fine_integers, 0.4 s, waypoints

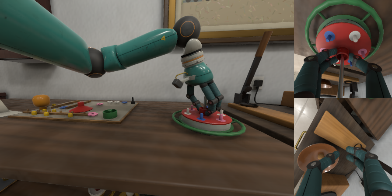R 694 -243 160, 25 31 -92, 37 85 39, 15, tips 0 -17 145, 12 16 147, -12 16 147. L 538 50 55, 27 -26 -93, 66 75 -2, 23, tips 0 20 145, 12 -21 146, -12 -19 146. Base. Head 31 10. Camera 172 48 144, 84 51 -17, 52 -85 0
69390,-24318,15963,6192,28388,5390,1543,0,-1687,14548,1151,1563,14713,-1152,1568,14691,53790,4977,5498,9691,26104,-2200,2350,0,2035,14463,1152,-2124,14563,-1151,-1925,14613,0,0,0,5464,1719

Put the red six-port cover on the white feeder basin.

69386,-24315,15960,6216,28448,5376,1527,0,-1672,14547,1152,1574,14708,-1152,1579,14687,53787,4981,5492,9687,26040,-2142,3170,0,2507,14520,1151,-2586,14586,-1151,-2411,14645,6,-3,1,5443,1719
